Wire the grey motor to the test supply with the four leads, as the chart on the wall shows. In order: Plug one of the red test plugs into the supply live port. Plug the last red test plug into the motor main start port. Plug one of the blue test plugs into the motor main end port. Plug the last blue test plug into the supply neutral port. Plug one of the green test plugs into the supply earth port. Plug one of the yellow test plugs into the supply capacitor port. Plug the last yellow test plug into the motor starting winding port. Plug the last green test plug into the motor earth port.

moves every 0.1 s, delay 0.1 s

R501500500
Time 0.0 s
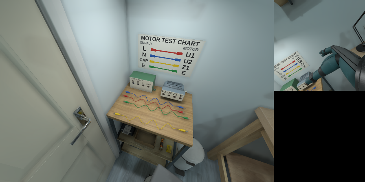C543 R616560288441518579580498560081t513490603i518589604m503590605e545550230 E535543

R501497500
R501491500e500492500
R501483501e500483500
R500474501e500475500
R500468501e500472500
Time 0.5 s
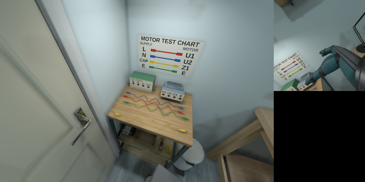C543 R616560287441518579580497560081t513490603i518589604m503590605e545549230 E535543

R501467500e500472500
R501470500e500472500
R501472500e500472500
R501472501e500472500
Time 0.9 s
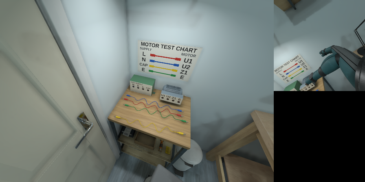C543 R616559287441518579580498560081t513490603i518589604m503590605e545549230 E535543

R501473501e500472500
R501478501e500472500
Re500480500
R501494500
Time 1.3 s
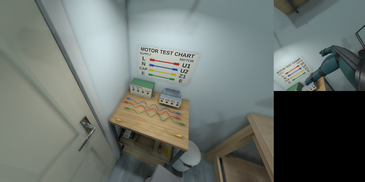C543 R616560288441518579580497560081t513490603i518589604m503590605e545549229 E535543

hold
hold
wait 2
Rm500497500
Ri498500500m500480498
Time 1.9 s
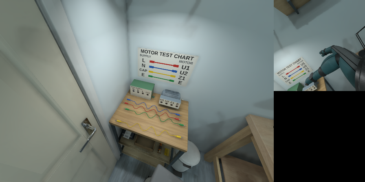C543 R616560287441518579580497560081t513490603i518589604m503589605e545550230 E535543

Ri496500500m501457483
Ri495500500m502453463
Rm501469463
Rm501488476
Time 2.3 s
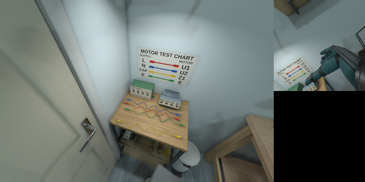C543 R616560287441518579580497560062t513490603i513588604m505539574e545550230 E535543

hold
Rm500499495
hold
R501503503499500500500
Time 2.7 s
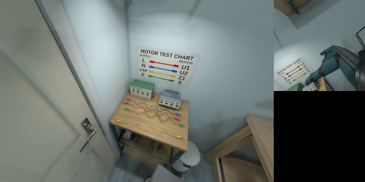C543 R616560287441518579580497560060t513490603i513587604m505537563e545550230 E535543

R504512510497500500500
R507526522493500500500
R510544535489500500500
R509562547484499499500
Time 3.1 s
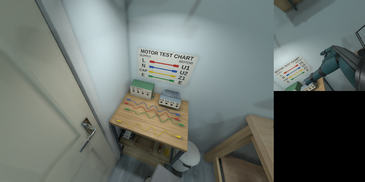C543 R618567293441523577580501561060t513490603i513587604m505537563e548550231 E535543

R505579555481498497500
R498591559478496494500
R488598559477493491500e532505514
R477598557478490489500e534506511
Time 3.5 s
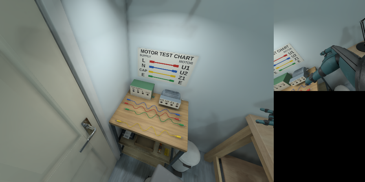C543 R618596311439543567577512563060t513489603i513587604m505537563e557551235 E535543

R466593553481488486500e536508507
R457582550484485484500e535510504
R453564544489485482500e531511502
R454547537493485482500e528511501
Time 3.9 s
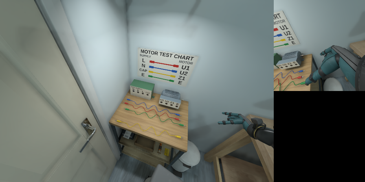C543 R605625327439564547569513572060t513489603i513587604m505537563e569554237 E535543

R458531531497486483500e524509499
R464519525500488485500e519508498
R472509519501491488500e515507498
R481504513502494492500
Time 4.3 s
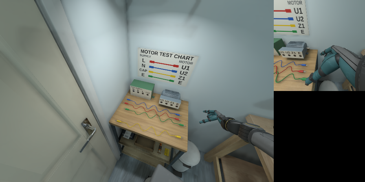C543 R593634336445575537559503581060t513489603i513587604m505537563e576557237 E535543

R490501507501497496500
hold
hold
hold
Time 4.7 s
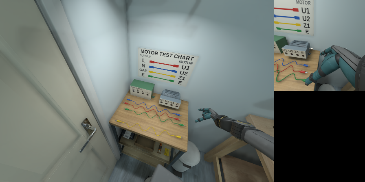C543 R590634338447577536557500582060t513489603i513587604m505537563e578558237 E535543

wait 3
B499505503
B498517510
B496531519
B494544526
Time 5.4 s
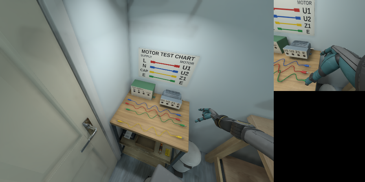C543 R590634338447576537557500582060t513489603i513587604m505537563e574558239 E535543

B492554532
B491560536
B490562538
B490561537
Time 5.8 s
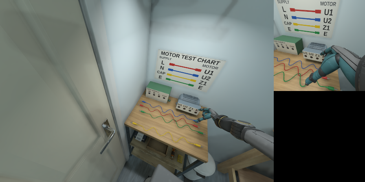C543 R590634338447577536557500582060t513489603i513587604m505537563e574558239 E535543

B491557534
B493550530
B495539523
B497525515
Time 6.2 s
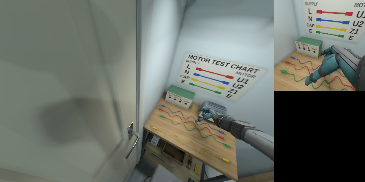C543 R590634338447577536557500582060t513489603i513587604m505537563e577558237 E535543

B498511507
hold
hold
hold
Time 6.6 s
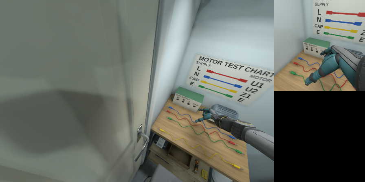C543 R590634338447577537557500582060t513489603i513587604m505537563e578558237 E535543

hold
hold
hold
E492501
E469503
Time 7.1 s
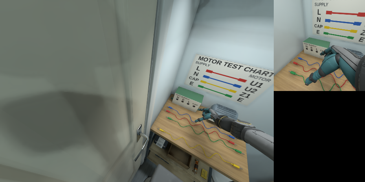C543 R590634338447577536556500583060t513489603i513587604m505537563e578558237 E534543

E436505
E402508
E377510
E367512
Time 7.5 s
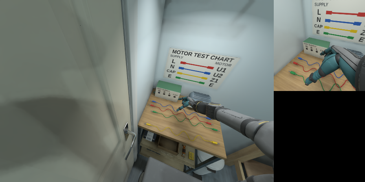C545 R548634363438577517526500597060t513489603i513587604m505537563e570557263 E515545

E374511
E398509
E433506
hold
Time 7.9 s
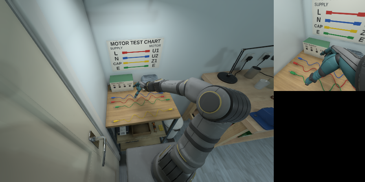C547 R483633372437577487480500598060t513489603i513587604m505537563e547556293 E488547

hold
hold
hold
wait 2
R496504501t500501501i500498501
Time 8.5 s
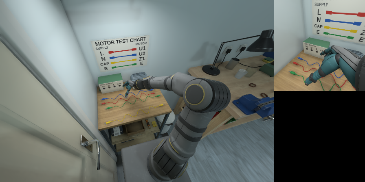C547 R476633371438577484475500597060t513489603i513587604m505537563e544556296 E486548

R490509501t500507501i500493500
R480518502t500510499i500488493
R470527503t500512494i500488489
R458537505i500490487
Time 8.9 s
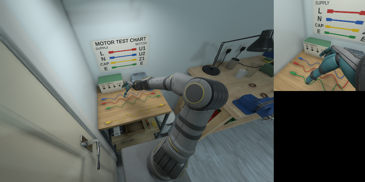C547 R472636372438576484475500597048t512496603i513576602m505537563e546560302 E486548

R449545506i501491492
R444550506t497499492i501490496
R443551505i501490499
R448547505t499500488i501495500
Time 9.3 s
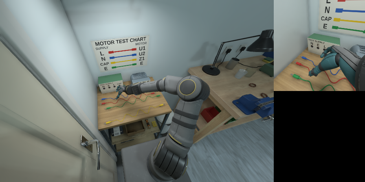C547 R455651373438576483474501597030t514507601i514564591m505537563e547578320 E486548

R455541504t500506492i501495500
R466531503t500510495
R478521502t501510497
R488511501t501506499
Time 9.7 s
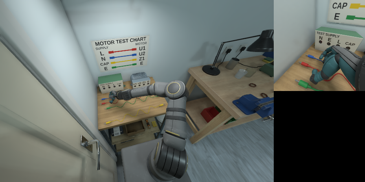C547 R441664374438577483474501597021t513513591i515558591m505537563e541592330 E486548

hold
Rt500502500
Rt500503500
Rt500504500
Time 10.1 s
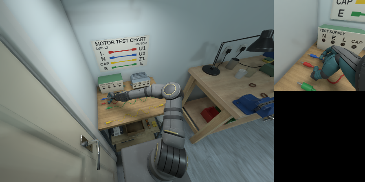C547 R439666374438577483475500597016t514519591i515557591m505537563e540594330 E486548

Rt500503499i500496499m500500499
Rt500501500i499500500m501500500
Rt500502499i500497499m500500499
R501498501t500500501i500501500m500500501
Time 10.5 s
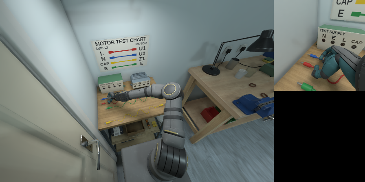C547 R439666374438577484475500597012t514522590i514556591m505536562e540594330 E486548

hold
Ri500502501
hold
Rt500500499
hold
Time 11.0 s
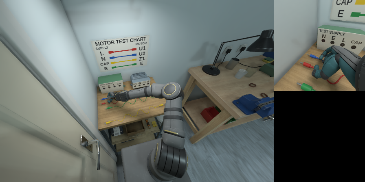C547 R439666375438577484475500597012t514522590i515557592m505536563e540594330 E486548

hold
R495501499500500501500
R490503497
R481507495500500502500e492519507
R476511494e489524508
R478516494
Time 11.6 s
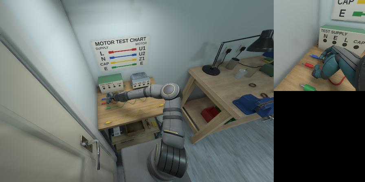C547 R435667374437576484475500597012t514522590i515557592m505536563e538598332 E486548

R484518496500500501500
R492518497
R497516499
R499512499
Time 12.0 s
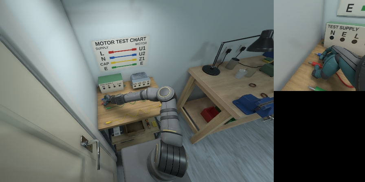C547 R430673372436575483474500597012t514522590i515557592m505536563e535606334 E486548

R500508500
hold
hold
hold
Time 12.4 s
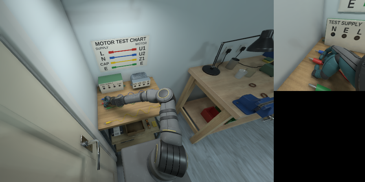C547 R429676372436575483475500597012t514522590i515557592m505536563e535607334 E486548

Rm500500499
Rt500503501i500496500
Rt500504500i500495500
R501500500t500504500i500495500m500500501
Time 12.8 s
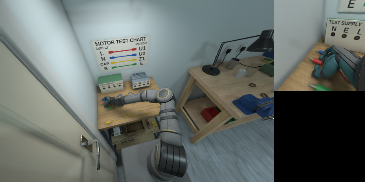C547 R429676372436575483475500597010t515523590i515555592m505536562e535607334 E486548

Rt500503500i501495500m500500501
Ri501495500
Rt500502500i501495500
Rt499497500i500495500
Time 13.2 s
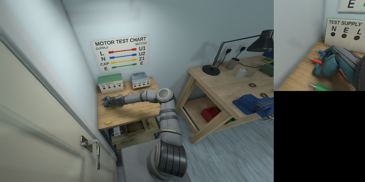C547 R430676372436575483475500597004t515526591i515550592m505536562e535607334 E486548

Rt500501499i500497498
Rt500506497i501494496m500500498
R500500500t501511496i502491495m500500497
Ri502492496
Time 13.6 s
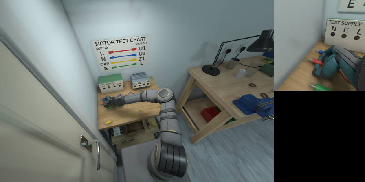C547 R430676372436575483475500597003t515526590i516547591m505536561e535607334 E486548

Rt501506498i501495498m500500497
Rt500504499i499496499
R500499500i499496498m500500497
R500498500
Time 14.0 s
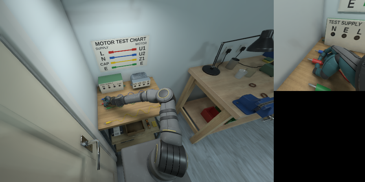C547 R430676372436575483475500597003t515527590i515547592m505536558e535607334 E486548

R501495500t500505498m500500497
R502487501499503500500
R504479503498508501500
R508471506497516501500m500501498
